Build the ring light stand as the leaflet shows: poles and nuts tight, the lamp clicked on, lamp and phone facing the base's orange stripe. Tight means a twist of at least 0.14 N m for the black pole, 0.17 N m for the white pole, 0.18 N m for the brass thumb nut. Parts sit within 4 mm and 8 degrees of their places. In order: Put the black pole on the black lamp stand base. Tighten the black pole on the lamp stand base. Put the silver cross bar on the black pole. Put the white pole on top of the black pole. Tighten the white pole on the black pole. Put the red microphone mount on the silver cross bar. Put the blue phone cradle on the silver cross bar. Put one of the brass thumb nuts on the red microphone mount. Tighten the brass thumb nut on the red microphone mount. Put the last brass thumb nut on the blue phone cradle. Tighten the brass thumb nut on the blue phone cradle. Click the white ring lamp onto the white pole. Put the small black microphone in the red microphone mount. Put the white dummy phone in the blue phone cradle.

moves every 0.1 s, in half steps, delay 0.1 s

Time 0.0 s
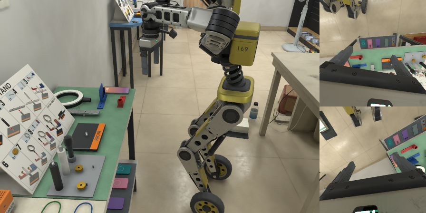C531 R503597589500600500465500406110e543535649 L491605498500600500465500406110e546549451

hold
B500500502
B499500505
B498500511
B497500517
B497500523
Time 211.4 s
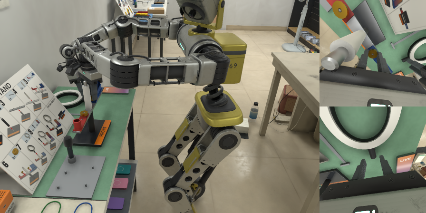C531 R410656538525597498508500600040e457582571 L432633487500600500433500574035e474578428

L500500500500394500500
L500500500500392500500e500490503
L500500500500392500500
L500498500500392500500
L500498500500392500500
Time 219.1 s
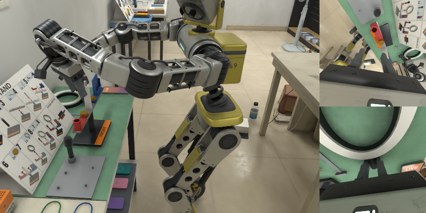C531 R410667538526597498508500600021e457589568 L433604441518595525425497566050e488572406

L480562460510494490500
L477580481508492489500e486532512
L475588494508492489500e482534521
L476588499510492490500
L476584499510494490500
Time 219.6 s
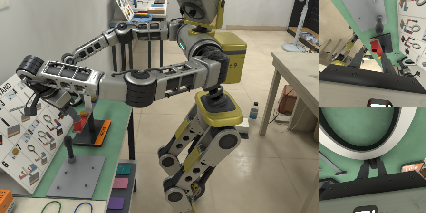C531 R410667538526597498508500600021e457589568 L427623434526590536420499561050e485580407

L483560500506496492500
L492534501504496495500
L496514499
L498504499
hold
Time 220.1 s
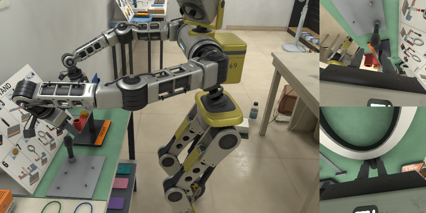C531 R410667538526597498508500600021e457589568 L424635433529586541418500558050e480587415

hold
R500488500
R500474500
R500454497499500504500
R502440491500500510500
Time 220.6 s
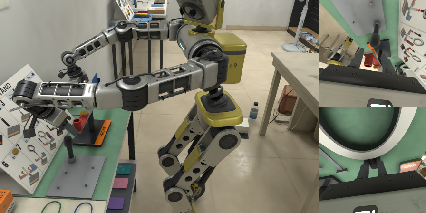C531 R410663538526597498508500600021e457587569 L424635433529587541418500558050e480587415

R504430478503500522500
R509424464502500534500
R512420457502500541500
R513420455502500544500
R513424455504500542500e527414500
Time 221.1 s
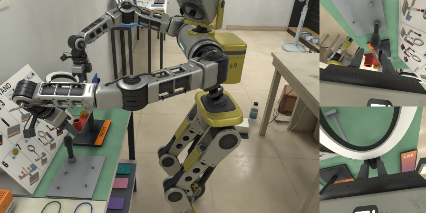C531 R412643530497600500508500600021e460567578 L424635433529587541418500558050e480587415

R513426455504500542500e528422489
R513424452504500545500e526440492
R513420452504500545500e526446485
R515422449504500545500
R517428443504500545500
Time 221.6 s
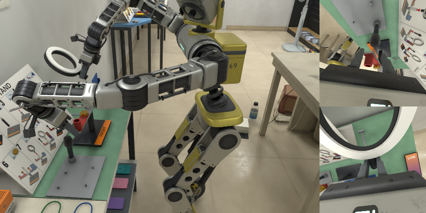C531 R415622517456590504508500600021e468548577 L424635434529587541418500558050e480587415

R521440438504500545500
R523452435504500542500
R527456430504500542500
R528456424504500545500
R530456423503500547500
